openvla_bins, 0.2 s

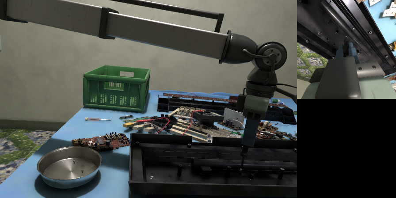R 268 107 577, -8 96 26, 50 -19 85, 18. Camera 342, 8 -96 -26

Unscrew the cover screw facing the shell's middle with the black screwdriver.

127 128 127 122 203 148 26
